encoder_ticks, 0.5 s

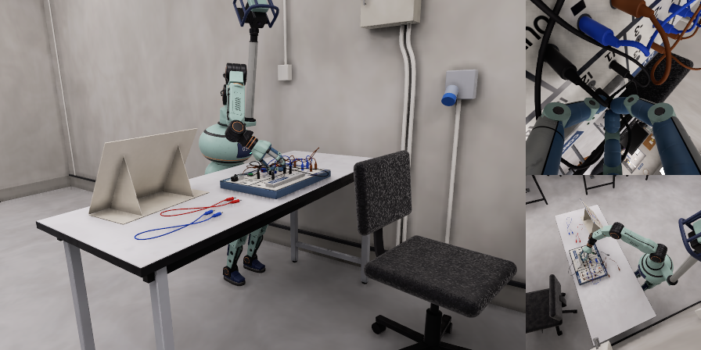R joints 46 63 72 74 61 -130, 559 -330 836, 65 46 -61, 52 32 80, 4, tips 0 -16 147, 8 1 143, -6 2 142. Torso joints 278. Base. Camera 1503 -1619 1174, -62 75 -23, 78 63 -3
2567,2760,2870,2894,2737,565,4,0,-16,147,8,1,143,-6,2,142,278,0,0,2048

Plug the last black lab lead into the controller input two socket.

2567,2768,2865,2897,2736,562,0,0,-15,146,-2,-2,137,3,0,137,278,0,0,2048
